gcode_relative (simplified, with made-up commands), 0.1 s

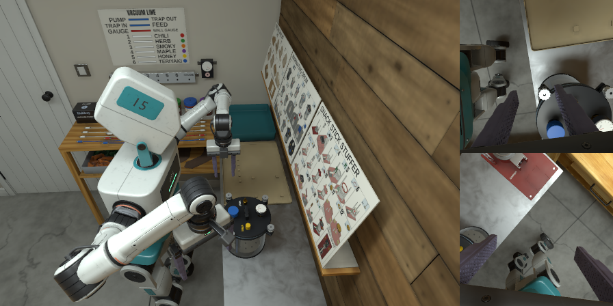R 359 -337 1295, 0 0 -100, -72 -70 0, 128. L 330 125 1153, 1 -1 -100, 98 19 1, 60. Base. Camera 481 -702 1997, -11 75 -66, 99 15 -1

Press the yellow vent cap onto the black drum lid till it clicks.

T2 G91 G1 X-2.3 Y3.7 Z0.0
